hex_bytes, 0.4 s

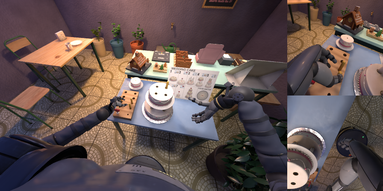R 273 480 288, -80 48 36, 40 88 -27, 96, tips 15 -28 114, 21 121 114, 4 122 116, -13 122 112, -29 118 91. L -146 610 419, 67 65 36, 47 0 -88, 21, tips 15 -22 124, 15 -72 126, 6 -43 74, -10 -40 66, -21 -39 59. Base. Head 13 52. Camera 785, 0 78 62, 100 0 0

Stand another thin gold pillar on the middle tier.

8008008008008008000008008008008008008008008008008008008008008008007117D98D18097F07DBC82800800800800800800800800800800800800800800800800800800800800
